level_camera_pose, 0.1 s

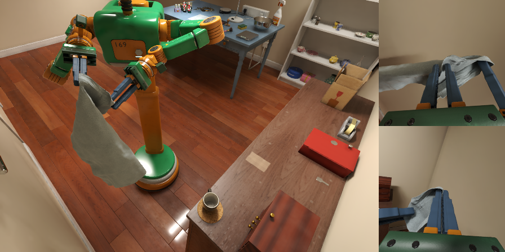R -260 278 408, 33 9 -94, -90 -26 -34, 2. L -201 359 425, -47 21 -86, -40 -92 -1, 12. Camera 1554, 3 72 69, 100 -5 0
R435569352533509406410474466002 L450590356453521414460408499012

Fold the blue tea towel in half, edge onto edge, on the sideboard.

R435569352533509406410474466000 L450589357453522415460408498035
